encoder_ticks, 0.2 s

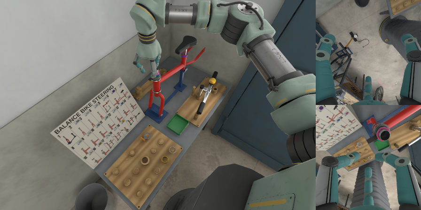R joints 102 46 -99 77 -117 111 -32, 571 -343 415, 0 1 -100, -90 -44 -1, 37, tips 0 -30 146, 21 12 145, -21 12 145. L joints 135 58 -106 102 -114 137 -98, 408 350 594, 0 0 -100, 0 -100 0, 142, tips 0 82 147, 71 -41 147, -71 -41 147. Torso joints 482. Base. Camera 246 47 897, 34 -45 -82, -82 -57 -3
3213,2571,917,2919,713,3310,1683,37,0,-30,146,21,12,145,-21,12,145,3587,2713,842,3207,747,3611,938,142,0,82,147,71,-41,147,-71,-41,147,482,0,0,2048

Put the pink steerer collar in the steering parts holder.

3220,2572,889,2806,719,3314,1570,40,0,-30,146,27,15,147,-27,15,146,3587,2713,841,3207,746,3611,937,142,0,82,147,71,-41,147,-71,-41,147,482,0,0,2048
